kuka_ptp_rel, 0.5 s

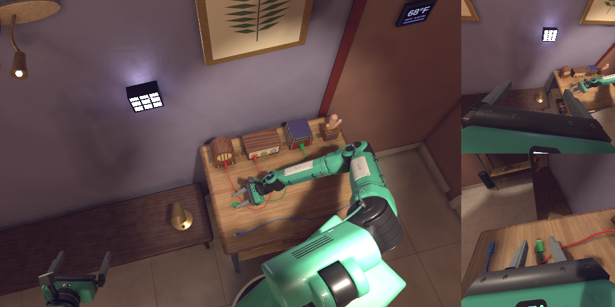R joints 36 43 -88 78 -24 13 -112, 522 -157 870, 35 73 -59, 90 -44 -1, 44. L joints -1 70 27 129 -87 64 -9, 501 367 1445, 68 -52 -53, -64 -76 -8, 110. Torso joints 928. Base. Camera 92 154 2381, 37 -26 -89, -64 -77 -5

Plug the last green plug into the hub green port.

R: PTP_REL {A1 -0.26, A2 -0.69, A3 0.17, A4 -0.71, A5 -0.12, A6 0.00, A7 -0.08}
